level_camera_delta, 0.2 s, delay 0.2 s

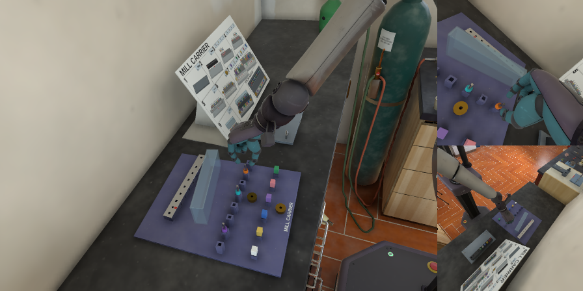R -6 590 566, 0 100 0, -94 0 33, 12, tips 15 28 124, 16 67 126, 6 43 74, -10 40 66, -22 39 59. Base. Camera 673, -9 68 73, 99 13 0

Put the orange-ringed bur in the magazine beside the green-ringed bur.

R500528499501500500500t500500500i500500500m500500500r500500500l501500500 B500500500
